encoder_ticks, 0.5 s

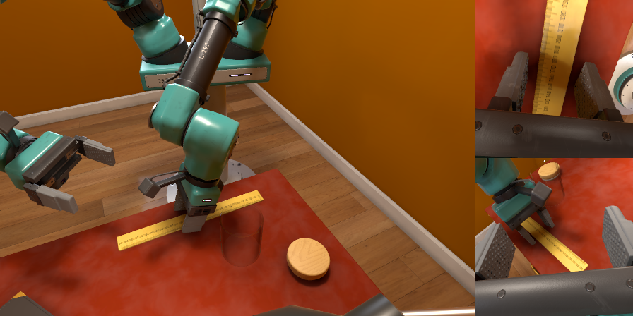R joints 15 56 65 69 65 62, 780 -245 160, 40 89 -20, 90 -42 -8, 94. L joints -21 75 60 -3 41 127, 769 -99 18, 9 -34 -94, -97 -25 0, 51. Camera 1155 -62 487, -75 13 -64, 17 99 0
2220,2689,2784,2829,2792,2757,94,1808,2899,2726,2016,2512,3490,51

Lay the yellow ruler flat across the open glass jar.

2220,2689,2784,2829,2792,2757,94,1808,2899,2732,2017,2502,3489,0
